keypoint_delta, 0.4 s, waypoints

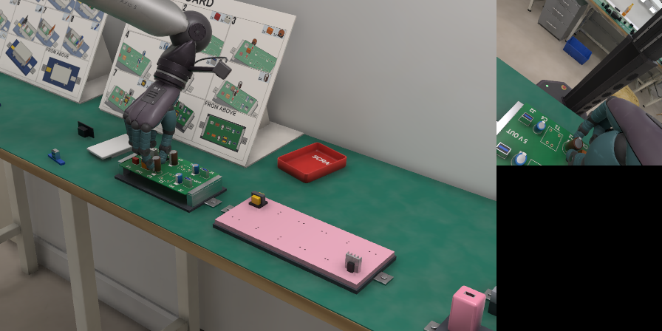R -165 669 1249, -1 100 -1, -64 -1 -77, 4, tips 16 33 124, 16 61 125, 7 44 71, -10 41 63, -21 39 57. Camera 726, 0 48 88, 100 0 0

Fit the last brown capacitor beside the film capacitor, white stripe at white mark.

R500503499496499497502499504t500503499i500498500m500499500r500500500l500500500
